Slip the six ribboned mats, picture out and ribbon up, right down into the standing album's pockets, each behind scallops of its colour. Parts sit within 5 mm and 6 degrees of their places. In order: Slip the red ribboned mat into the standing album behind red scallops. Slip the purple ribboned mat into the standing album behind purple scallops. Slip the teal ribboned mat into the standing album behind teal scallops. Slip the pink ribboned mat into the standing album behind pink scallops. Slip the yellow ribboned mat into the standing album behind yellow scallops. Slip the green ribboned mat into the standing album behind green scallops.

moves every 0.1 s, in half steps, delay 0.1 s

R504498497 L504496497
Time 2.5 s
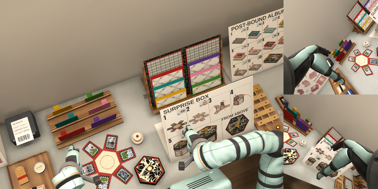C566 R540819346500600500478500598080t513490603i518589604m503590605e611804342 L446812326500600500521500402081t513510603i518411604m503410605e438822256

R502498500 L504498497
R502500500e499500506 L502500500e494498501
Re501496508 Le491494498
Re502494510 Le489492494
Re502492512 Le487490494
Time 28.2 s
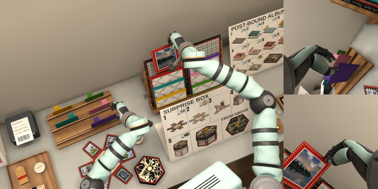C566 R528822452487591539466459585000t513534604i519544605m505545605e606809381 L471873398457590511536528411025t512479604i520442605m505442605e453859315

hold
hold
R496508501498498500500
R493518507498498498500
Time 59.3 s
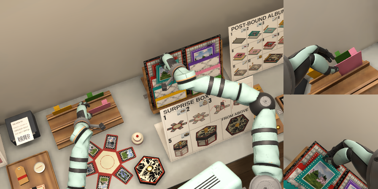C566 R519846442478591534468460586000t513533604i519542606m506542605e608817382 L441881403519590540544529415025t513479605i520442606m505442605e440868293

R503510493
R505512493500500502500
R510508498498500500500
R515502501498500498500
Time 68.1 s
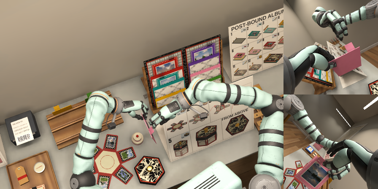C566 R513824367455587478422450462025t513520604i520558606m505558606e619819381 L499838379540590482416528454000t514465604i521456605m506455605e446842317

R486514488504508497500t500505500i500494500m500494500
R483518485506510497500t500505500i500494500
R483520485506508497500t500505500i500494500m500494500
R486520488t500504500i500494499m500494499
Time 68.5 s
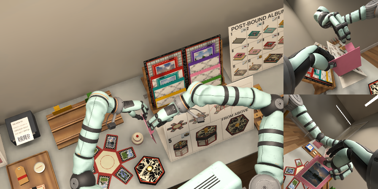C566 R510828366456588482419453464016t513524604i520553606m505553606e618818381 L499838379540590482416528454000t514465604i521456605m506455605e446842317

R488518492t500504500i500494499m500494499
Rt499504500i500494500m500494500
R500500498t499504500m500495500
Rt500504500i500495500m500495500
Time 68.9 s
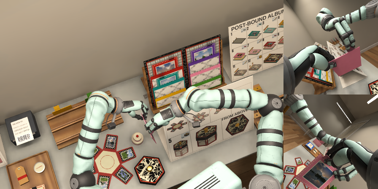C566 R508832364457589484418454465005t513529604i520546605m505547605e616818382 L499838379540590482416528454000t514465604i521456605m506455605e446842317

Rt500505500
hold
Rt500504499i499498499m500498499
Rt501508496i498496498m500496497
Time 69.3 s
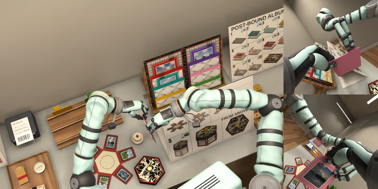C566 R508832365457589484419454465000t513532605i521543606m505543606e616818382 L499838379540590482416528454000t514465604i521456605m506455605e446842317

Rt501511496i498494498m500495497
hold
Rm499495498
Lt502493498i498505499m499503499
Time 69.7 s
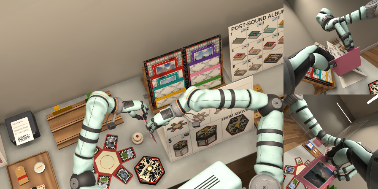C566 R508832365457589484419454465000t513533604i520542606m506543605e616818382 L499838379540590482416528454000t514465604i521456605m506455605e446842317

Rt501511496 Lt501498499i499502499m500501499
L500494498t500501500i500499500m500499500
Lt500501500
L500492498t500501500i500498500m500498500
L494480501t500502500i500497500m500497500
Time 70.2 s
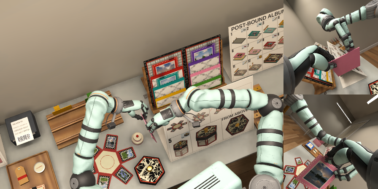C566 R508832365457589484419454465000t512532604i520542605m505542605e616818382 L499837379540590482416528454000t513467604i521455605m505454605e446841317

L486468503t500506500i500494500m500494500
L472456501t500511500i500489500m500489500
R504498497 L455450498i500490500
R517500503500502500500 L433466490502494502500
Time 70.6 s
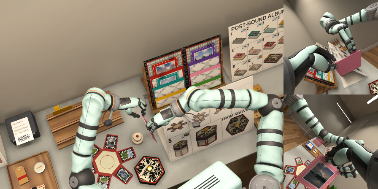C566 R508832365457589484419454465000t512532604i520542605m505542605e616818382 L494830380540590482416529454016t513474604i520447605m505445605e445834318

R525500514500504500500 L420490487503488506500
R504486532500514500500 L428512495504480509500t500502500
R477468551498526500500 L443524509505472513500e484516479
R463458560498532498500 L454530515505470515500
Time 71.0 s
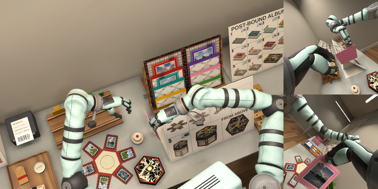C566 R510831369456588486417453470000t512532604i520542605m505542605e619818381 L480829379538591487419527447024t513479604i520442605m505442605e440833312

R461454562500534498500 L461532518505470515500
R478454565500536500500 L463534517505470515500
R494454566500534500500e494458491 L465532517505468513500
R506464552500526500500e499468492 L467532519505468513500
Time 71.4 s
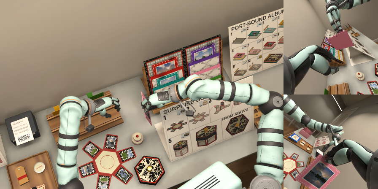C566 R503822383454589496411454492000t512533604i520542605m505542605e615809380 L470837384530595498431520430025t513479604i520442605m505442605e437837308

R511476537500518500500e499482494 L465532519507470515500
R512482532500514500500 L465532519507470515500
R514484532502516500500 L465530519505468515500
R527488544500522500500 L465532519505468515500
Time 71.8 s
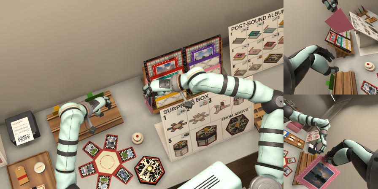C566 R505817395455589503411455507000t512533604i520542605m505542605e616803378 L460846389517598509450516415025t513479604i520442605m505442605e434843303

R542490559500530500500 L465532519507470515500
R553498565500534500500 L465534519507470515500
R561506564498536500500 L465534519505468515500
R566516561498536498500 L465532519505468515500
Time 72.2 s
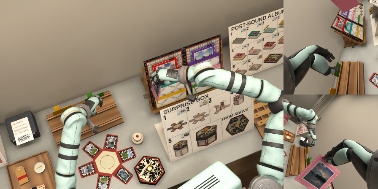C566 R512816406456589511414455524000t512533604i520542605m505542605e621801376 L452853394505599515467516407025t513479604i520442605m505442605e434845301

R568522560500536498500e538492485 L465532521505470515500
R570526558500536498500e534494485 L465534521507470513500
R572530558498536498500e532502488 L465534519507468513500
R574534555498536498500e529508490 L465534519505468515500
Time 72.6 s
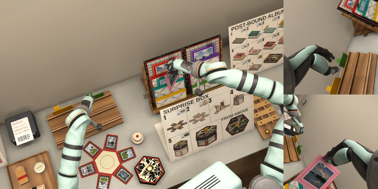C566 R530822422462590522426456550000t512533604i520542605m505542605e633799372 L442862399489598518491517402025t513480604i520442605m505442605e435849301

R574534555500536498500e529510490 L465534521505470515500
R574534555500536498500e521510494 L465534521505470515500
R574534557500536498500 L465534521505468515500
R574534557500536498500 L463538521505468515500
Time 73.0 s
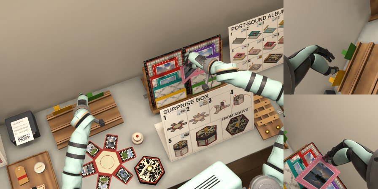C566 R544829434468590529440457567000t512533604i520542605m505542605e638801370 L435869404476596518509520403025t513480604i520442605m505442605e437852303

R572534556498536498500 L463540521505470515500
R562536557498532498500i499496499m499494497 L461544522505470515500
R545534557500526498500 L461548520505474513500
R523528547500518498500 L470542514504482509500
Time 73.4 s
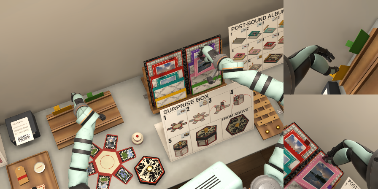C566 R560838448478591535459459581000t512533604i520542605m505542605e640804370 L426878409462592514529526408025t513480604i520442605m505442605e443855308

R504520532 L481530506
R498508513502502500500 L490514500502496502500
hold
R499494496 L501496496500500500500
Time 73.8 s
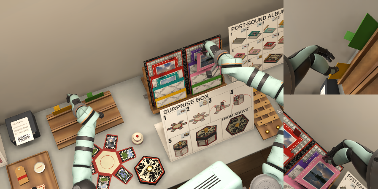C566 R563843456481591536465460585000t512532604i520541605m504542605e637807373 L420885412457590512536529411025t513480604i520442605m505442605e446857311

hold
hold
L502498498
hold
